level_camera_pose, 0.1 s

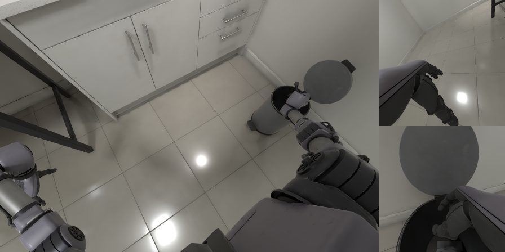R 662 812 523, 4 81 59, 100 0 -6, 22, tips 15 21 125, 23 72 126, 5 43 74, -11 40 66, -27 38 60. L -600 665 -2, -3 100 6, 35 -4 94, 96, tips 15 12 123, 26 -105 124, 5 -106 125, -16 -106 122, -40 -102 103. Base. Camera 1194, 0 93 36, 100 0 0
R665703381504581559600500494022t500500500i500500500m500500500r500500500l500500500 L350666250497600506535496594096t500500500i500500500m500500500r500500500l500500500 B500500500

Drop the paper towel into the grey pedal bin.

R665698381504581559600500494030t500493500i501507500l500500499
